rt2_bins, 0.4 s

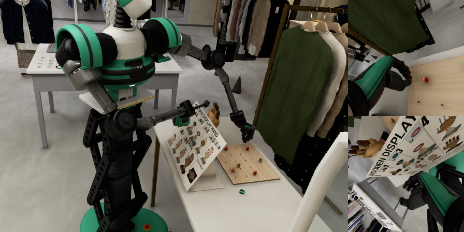R 100 292 260, -88 46 -12, 22 18 -96, 28, tips 15 25 124, 21 69 125, 4 68 125, -12 69 122, -28 71 109. L 320 664 55, 1 8 -100, -14 -99 -8, 10, tips 16 -35 124, 24 -59 125, 6 -60 125, -9 -41 57, -21 -40 52. Base. Camera 909 -697 937, -57 67 -48, 72 69 10

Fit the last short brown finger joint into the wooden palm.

0 128 128 128 128 128 128 180 128 128 128 128 128 128 128 128 128 128 128 128 128 128 128 84 114 178 126 129 95 255 128 128 128 128 128 128 128 128 128 128 127 127 128 127 127 128 128 128
